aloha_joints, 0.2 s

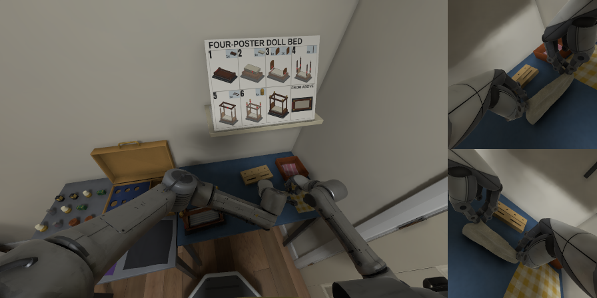R joints -7 34 -8 113 33 -56 4, 510 -378 72, 6 7 -100, 97 23 7, 0, tips 18 48 132, 26 59 135, 6 56 133, -11 47 60. L joints 61 -5 -102 78 16 -78 115, 499 -243 71, 7 -7 -100, -99 7 -8, 0, tips 19 -49 131, 26 -62 135, 6 -57 133, -11 -47 60. Torso joints 863. Base. Head -4 45. Camera 136 -9 784, 70 -5 -71, -7 -100 0
[1.056, -0.086, -1.776, 1.357, 0.287, -1.359, 2.008, 0.00, 0.019, -0.049, 0.131, 0.026, -0.062, 0.135, 0.006, -0.057, 0.133, -0.011, -0.047, 0.060, -0.121, 0.590, -0.143, 1.964, 0.570, -0.986, 0.074, 0.00, 0.018, 0.048, 0.132, 0.026, 0.059, 0.135, 0.006, 0.056, 0.133, -0.011, 0.047, 0.060, 0.863, 0.000, 0.000, 0.000, -0.069, 0.785]

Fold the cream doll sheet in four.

[1.042, -0.099, -1.791, 1.363, 0.264, -1.386, 2.023, 0.00, 0.019, -0.062, 0.126, 0.024, -0.052, 0.131, 0.006, -0.051, 0.130, -0.011, -0.046, 0.060, -0.162, 0.583, -0.135, 1.983, 0.564, -0.945, 0.059, 0.00, 0.019, 0.063, 0.125, 0.024, 0.050, 0.131, 0.006, 0.051, 0.130, -0.011, 0.047, 0.060, 0.863, 0.000, 0.000, -0.001, -0.069, 0.784]
